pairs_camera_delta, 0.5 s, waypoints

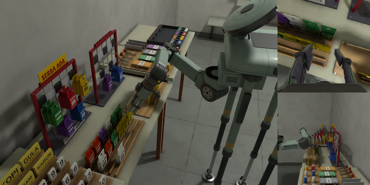R -28 68 1329, -50 68 54, 6 -59 80, 60. Base. Camera 1729, 0 -81 -59

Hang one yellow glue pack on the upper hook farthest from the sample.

position x=-6 y=+26 z=+22 rotation rx=+0.0 ry=+6.8 rz=+4.9 | base forward=+0 left=+0 turn_left=+0.0
